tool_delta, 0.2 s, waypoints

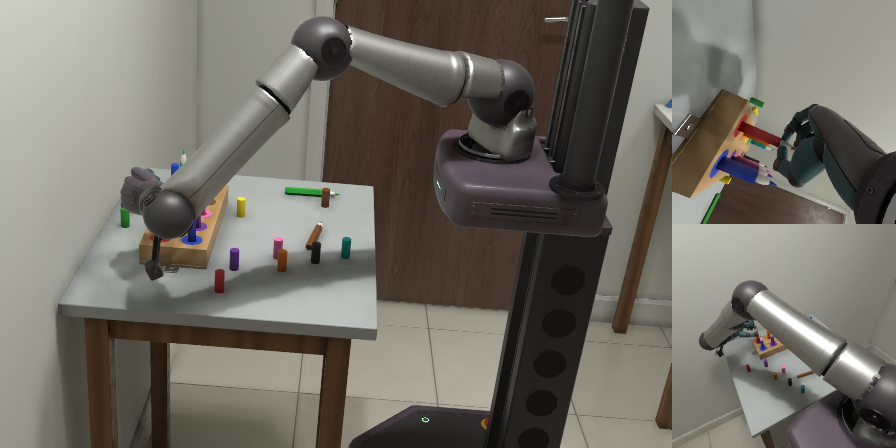R -256 676 1450, 30 31 90, -95 -1 32, 1, tips 18 34 107, 19 56 108, 7 44 67, -10 41 60, -22 40 54. Base. Camera 790, 3 44 90, 100 -8 0

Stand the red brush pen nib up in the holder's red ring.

R510500503500500500499t500502499i500497499m500500501r500500500l501500499 B500500500
